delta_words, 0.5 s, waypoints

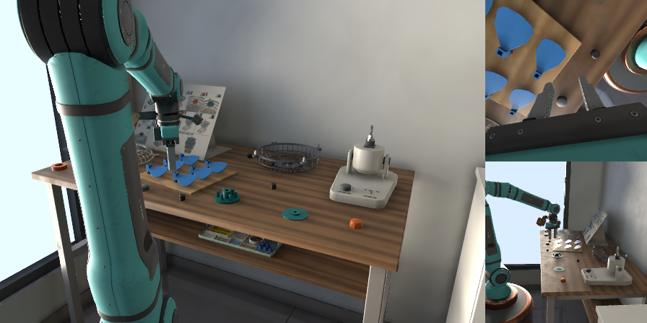R -211 350 1029, 1 100 0, 23 0 -97, 44. Base. Camera 441, 0 32 95, 100 0 0

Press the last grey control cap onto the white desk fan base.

R left 95 down 32 away 10 ccw 1 tipleft 1 B500500500
